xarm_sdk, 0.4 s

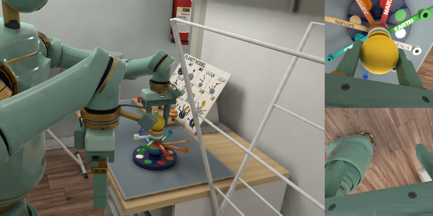R 338 -367 245, 0 0 -100, 0 -100 0, 110. L 512 110 152, -1 0 -100, -96 -28 1, 51. Base. Camera 353 -890 601, 16 92 -36, 99 -14 7
right.set_servo_cartesian([337.7, -366.5, 244.9, -180.0, -0.1, 0.0])
right.set_gripper_position(850)
left.set_servo_cartesian([512.4, 110.3, 151.8, 179.7, 0.3, -73.8])
left.set_gripper_position(396)
base.move(0.0, 0.0, 0.0)

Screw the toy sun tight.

right.set_servo_cartesian([337.7, -366.6, 244.9, -180.0, -0.1, 0.0])
left.set_servo_cartesian([512.5, 107.6, 152.3, 179.3, -0.4, -73.1])
left.set_gripper_position(504)
